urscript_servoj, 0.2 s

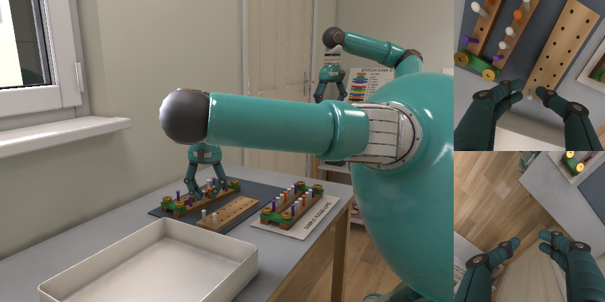R joints 118 112 -59 125 121 -105 0, 348 -348 253, -1 0 -100, 68 74 -1, 29, tips 0 -24 145, 12 23 147, -12 23 147. L joints 113 74 -79 111 -83 84 -96, 491 202 84, 1 1 -100, -93 -36 -1, 19, tips 0 19 145, 12 -17 147, -12 -18 147. Torso joints 358. Base. Camera -55 900 445, 54 -80 -27, -83 -56 -2
servoj([2.0679, 1.9497, -1.0330, 2.1878, 2.1125, -1.8318, -0.0018]) # right
rq_move(196) # right
set_thumb([0.000, -0.024, 0.145]) # right
set_index([0.012, 0.023, 0.147]) # right
set_middle([-0.012, 0.023, 0.147]) # right
servoj([1.9719, 1.2867, -1.3750, 1.9446, -1.4556, 1.4727, -1.6757]) # left
rq_move(216) # left
set_thumb([0.000, 0.019, 0.145]) # left
set_index([0.012, -0.017, 0.147]) # left
set_middle([-0.012, -0.018, 0.147]) # left
set_torso([0.358])
set_base([0.000, 0.000, 0.0000])

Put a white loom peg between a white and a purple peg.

servoj([2.0703, 1.9484, -1.0308, 2.1854, 2.1130, -1.8358, -0.0013]) # right
rq_move(195) # right
set_thumb([0.000, -0.023, 0.145]) # right
servoj([1.9723, 1.3626, -1.4061, 2.0029, -1.4453, 1.4415, -1.6620]) # left
set_middle([-0.012, -0.019, 0.147]) # left
set_torso([0.357])
